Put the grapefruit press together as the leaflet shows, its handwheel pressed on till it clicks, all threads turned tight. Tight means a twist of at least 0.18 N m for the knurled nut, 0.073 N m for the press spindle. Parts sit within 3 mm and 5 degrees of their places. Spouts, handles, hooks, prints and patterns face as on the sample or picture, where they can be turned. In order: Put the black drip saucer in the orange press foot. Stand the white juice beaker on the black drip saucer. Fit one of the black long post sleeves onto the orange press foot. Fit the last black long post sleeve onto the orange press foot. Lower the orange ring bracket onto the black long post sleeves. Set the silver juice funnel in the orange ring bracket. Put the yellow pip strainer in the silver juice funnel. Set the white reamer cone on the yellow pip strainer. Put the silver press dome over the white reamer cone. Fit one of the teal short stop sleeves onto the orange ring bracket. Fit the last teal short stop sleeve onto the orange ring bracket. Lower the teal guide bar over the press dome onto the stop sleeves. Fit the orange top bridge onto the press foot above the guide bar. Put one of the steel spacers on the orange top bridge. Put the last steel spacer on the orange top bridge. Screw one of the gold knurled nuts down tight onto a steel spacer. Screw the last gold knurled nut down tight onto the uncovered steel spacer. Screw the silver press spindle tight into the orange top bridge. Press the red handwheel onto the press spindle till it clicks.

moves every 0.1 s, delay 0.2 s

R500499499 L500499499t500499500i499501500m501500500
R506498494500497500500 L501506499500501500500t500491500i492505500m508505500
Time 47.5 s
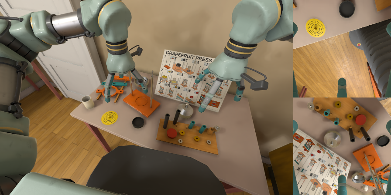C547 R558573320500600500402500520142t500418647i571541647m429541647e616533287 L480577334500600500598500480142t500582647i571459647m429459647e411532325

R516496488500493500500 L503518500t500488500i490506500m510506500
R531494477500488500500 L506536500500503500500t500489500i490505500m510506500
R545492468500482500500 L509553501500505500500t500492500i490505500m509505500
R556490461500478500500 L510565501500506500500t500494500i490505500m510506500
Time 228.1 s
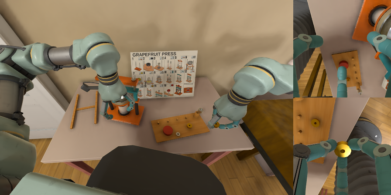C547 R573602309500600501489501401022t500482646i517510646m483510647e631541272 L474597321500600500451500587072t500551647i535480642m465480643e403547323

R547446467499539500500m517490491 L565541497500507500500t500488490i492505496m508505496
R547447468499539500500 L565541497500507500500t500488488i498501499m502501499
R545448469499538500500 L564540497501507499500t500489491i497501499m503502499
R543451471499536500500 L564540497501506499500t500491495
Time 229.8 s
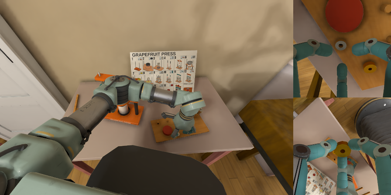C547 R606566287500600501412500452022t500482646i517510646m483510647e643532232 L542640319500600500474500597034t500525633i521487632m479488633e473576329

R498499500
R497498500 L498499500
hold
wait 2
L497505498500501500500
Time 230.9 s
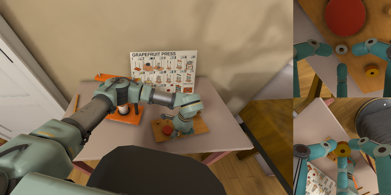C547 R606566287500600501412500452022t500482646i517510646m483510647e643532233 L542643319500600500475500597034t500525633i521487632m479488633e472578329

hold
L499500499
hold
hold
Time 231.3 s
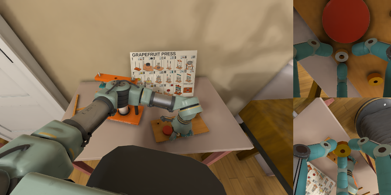C547 R606566287500600501412500452022t500482646i517510646m483510647e643532233 L541648319499600500475500597034t500525633i521487632m479488633e472580328

Lt500495499i496503500m504503500
hold
Lt500495500m504503500
Lt500497500i496502500m505502500
Lt500497500i496502500m505502500
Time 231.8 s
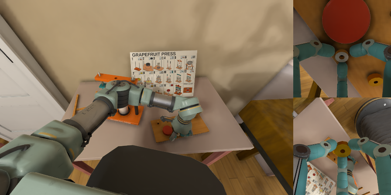C547 R606566287500600501412500452022t500482646i517510646m483510647e643532233 L541648319499600500475500597027t500522632i519489632m481489633e472580328

Lt500497500i496502500m505502500
Lt500496500i496502500m504503500
Lt500496500i501500500m500500499
Lt500500499i498501499m502501498
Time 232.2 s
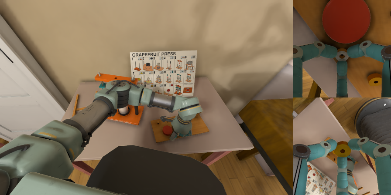C547 R606566287500600501412500452022t500482646i517510646m483510647e643532233 L541648319499600500475500597017t500517633i515492633m486492633e472580328

Lt500499498i495503497m505503496
Lt500499498m506503497
Lt500497499i495503497
Lt500497499i495502497
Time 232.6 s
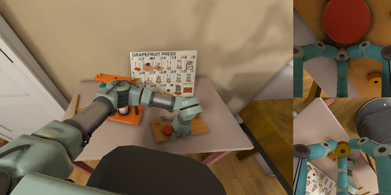C547 R606566287500600501412500452022t500482646i517510646m483510647e643532233 L541648319499600500475500597016t500517632i514492633m487492632e472580328

hold
hold
Rt500511495m518490490 L499495499
L499490499
L499483499
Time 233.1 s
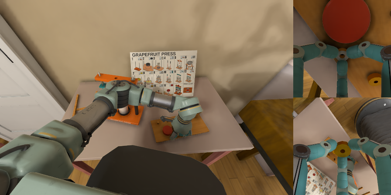C547 R606566287500600501412500452022t500482646i517510646m483510647e643532233 L541648319499600500475500597015t500516632i514493632m487493632e472580328

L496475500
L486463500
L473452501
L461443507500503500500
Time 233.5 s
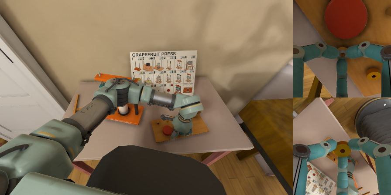C547 R606566287500600501412500452022t500482646i517510646m484511646e643532233 L541644319499600500475500597014t500516632i513493632m488492632e472577329

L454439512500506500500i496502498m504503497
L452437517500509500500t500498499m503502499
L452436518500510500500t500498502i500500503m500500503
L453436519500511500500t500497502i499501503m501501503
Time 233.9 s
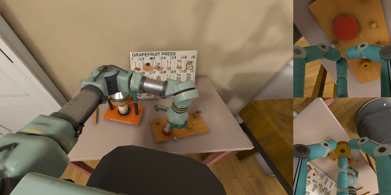C547 R606566287500600501412500452022t500482646i517510646m484511646e643532233 L531626321500600501477499597007t500514631i509494630m492495630e462565334

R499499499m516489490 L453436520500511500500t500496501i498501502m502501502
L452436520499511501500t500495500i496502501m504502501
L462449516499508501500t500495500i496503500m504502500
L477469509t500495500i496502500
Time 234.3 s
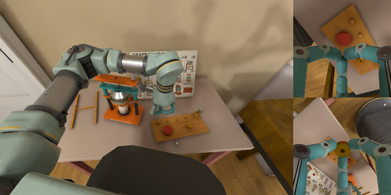C547 R606566287500600501412500452022t500482646i517510646m484510646e643532233 L515605327500600501489499599003t500511633i508495632m493496633e445549335

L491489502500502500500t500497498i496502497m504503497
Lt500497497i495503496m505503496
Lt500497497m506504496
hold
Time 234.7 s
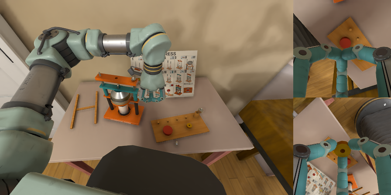C547 R606566287500600501412500452022t500481646i517510646m484510646e643532233 L506593332500600500496500600000t500507634i507496634m494496634e436539334

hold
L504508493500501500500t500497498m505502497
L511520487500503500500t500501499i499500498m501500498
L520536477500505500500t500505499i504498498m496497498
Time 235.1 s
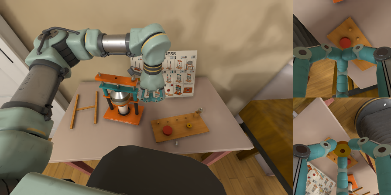C547 R606566287500600501412500452022t500481646i517510646m484510646e643532233 L506593332500600500497500600000t500508633i507496634m494497634e435539334

L527548471500507500500t500506500i505497499m494496499
L531555466500508500500t500505500
L534559464500508499500
L534560463500508499500
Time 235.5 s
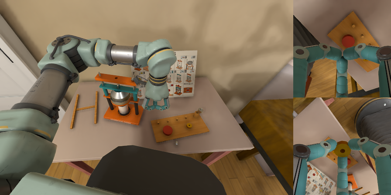C547 R606566287500600501412500452022t500481646i517510646m484510646e643532233 L511603326499600500502500600006t500512633i510495632m491495632e442546335

L534560463500508499500i501499500
L532557465500508500500
L530552468500508500500
L523541474500506500500
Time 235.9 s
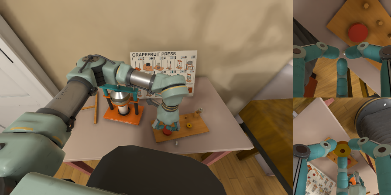C547 R606566287500600501412500452022t500481646i517510646m484510646e643532233 L523623314500600500511500599012t500514633i512493633m488493633e456560335

L516529481501504499500
L508515489501502499500
hold
Rm515489491
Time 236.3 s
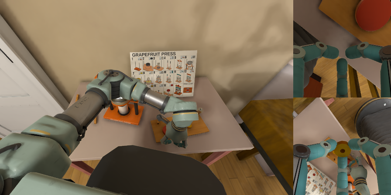C547 R606566287500600501412500452022t500481646i517510646m484510646e643532233 L532639305499600500519500598012t500515633i513493633m488493633e467572331

hold
hold
L499508499
L499516499499501500500
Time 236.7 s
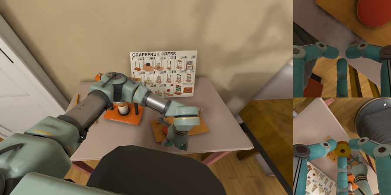C547 R606566287500600501412500452022t500481646i517510646m484510646e643532233 L533640304500600501520499598012t500515633i513493633m488493633e469573331

L500520499
L501516500
L503509499
L504504498
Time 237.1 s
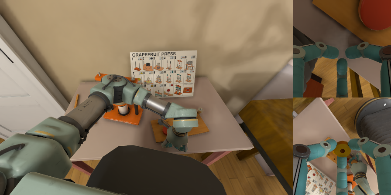C547 R606566287500600501412500452022t500481646i517510646m483509646e643532233 L533645304500600500520500598012t500515633i513493633m488493633e469576330

L505499498
Ri484491491m516491491 L504497498
L504497498
L504496498
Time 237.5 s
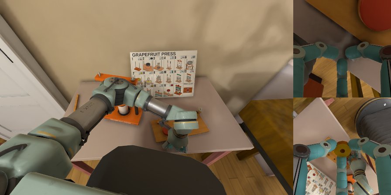C547 R606566287500600501412500452022t500481646i517510646m483509646e643532233 L534647303500600500521500598012t500515633i513493633m488493633e470578329

L505492498
L505485498
L504480498
L503478498
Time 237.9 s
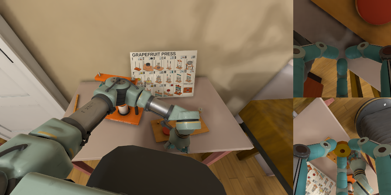C547 R606566287500600501412500452022t500481646i517510646m483509646e643532233 L536646303500600500521500598012t500515633i513493633m488493633e472577329

L501483499
Rt501512495i484491492m517492491 L500490499
hold
hold
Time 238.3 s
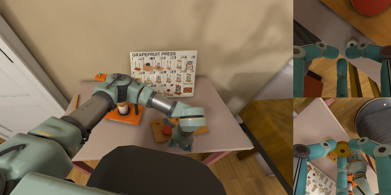C547 R606566287500600501412500452022t500481646i517510646m483509646e643532233 L538640303500600500521500598012t500515633i513493633m488493633e473573330

L501501502500511500500t500504500i503498500m496498500
Rt501512495m515489492 L504503504500522500500t500510500i509495500m491495500
L506505507500533500500
L507506507500538500500
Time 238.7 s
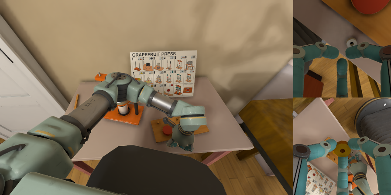C547 R606566287500600501412500452022t500481646i518509646m484511646e643532233 L538640303500600500521500598013t500515633i513493633m488493633e474572330

L506506507500536499500
L504505504500529499500
L502502503500518499500
hold
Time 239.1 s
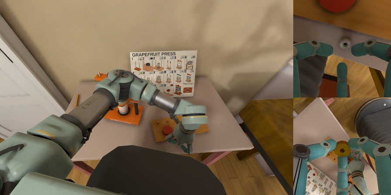C547 R606566287500600501412500452022t500481646i518509646m484510646e643532233 L540642305499600500559501581032t500524633i521488633m479488633e476569329

hold
hold
Rt501512494i483493491m514489491
hold
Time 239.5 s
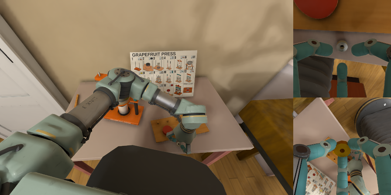C547 R606566287500600501412500452022t500481647i518509646m484510646e643532233 L541643306500600500571500570033t500525633i521488633m479488633e476568330

L499502499501500500500
L499509499
L499515499
L499519499
